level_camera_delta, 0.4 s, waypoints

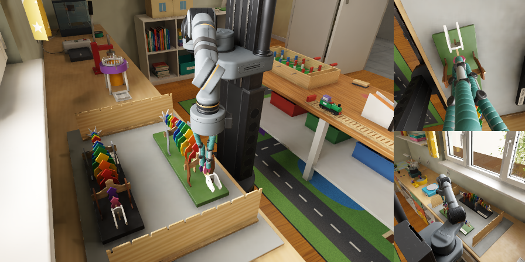R 30 568 660, 0 100 0, -55 0 -83, 9. Base. Camera 710, 0 56 83, 100 0 0

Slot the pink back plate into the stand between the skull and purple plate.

R500521500500500500492 B500500500
